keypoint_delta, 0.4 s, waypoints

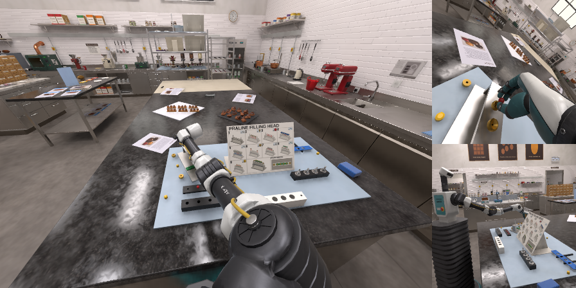R -181 539 778, -8 98 19, -39 -21 90, 8, tips 15 34 124, 24 57 125, 7 58 125, -10 42 56, -22 41 51. Base. Head -58 34. Camera 666, 0 57 82, 100 0 0

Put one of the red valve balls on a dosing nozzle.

R499509500498498506504501491t501510497i499496499m500496498r500500500l501500501 B500500500 E503500
